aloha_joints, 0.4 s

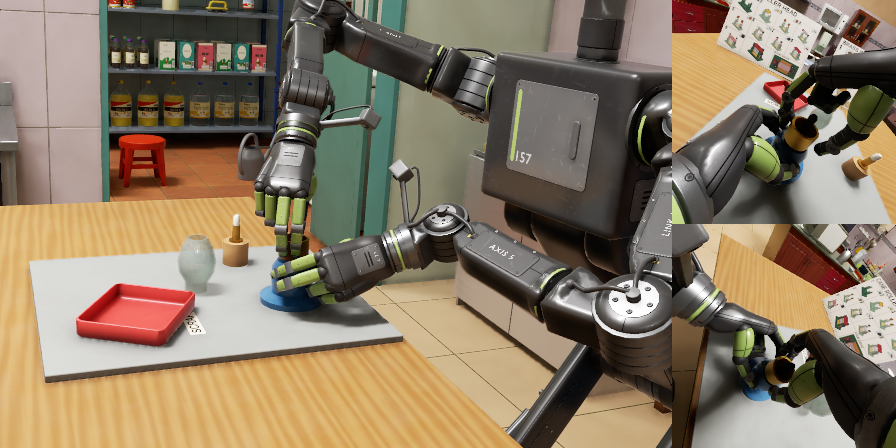R joints 114 42 -120 110 -89 36 -162, 479 -98 99, 0 0 -100, 65 76 0, 47, tips 15 16 124, 24 78 125, 6 78 125, -10 40 62, -22 40 56. L joints 53 25 -81 115 -3 -63 140, 477 -88 54, 30 -82 -50, -94 -34 0, 52, tips 15 -13 124, 24 -81 125, 6 -80 125, -10 -43 56, -22 -42 51. Torso joints 372. Base. Camera 1033 852 459, -52 -80 -29, -85 53 7
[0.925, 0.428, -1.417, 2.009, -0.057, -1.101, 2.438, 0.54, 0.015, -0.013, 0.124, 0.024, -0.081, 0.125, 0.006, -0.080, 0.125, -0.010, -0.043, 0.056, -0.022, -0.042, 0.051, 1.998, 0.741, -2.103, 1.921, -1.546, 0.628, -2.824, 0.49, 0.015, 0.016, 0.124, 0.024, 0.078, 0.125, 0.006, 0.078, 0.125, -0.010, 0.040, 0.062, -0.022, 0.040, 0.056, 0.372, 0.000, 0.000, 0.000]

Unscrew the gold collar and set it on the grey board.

[0.926, 0.429, -1.417, 2.008, -0.053, -1.098, 2.438, 0.39, 0.018, -0.051, 0.113, 0.023, -0.063, 0.123, 0.005, -0.062, 0.121, -0.010, -0.043, 0.056, -0.022, -0.042, 0.051, 1.964, 0.737, -2.043, 1.994, -1.838, 0.759, -2.359, 0.48, 0.015, 0.016, 0.124, 0.024, 0.078, 0.125, 0.006, 0.078, 0.125, -0.010, 0.041, 0.065, -0.022, 0.040, 0.058, 0.372, 0.000, 0.000, 0.000]
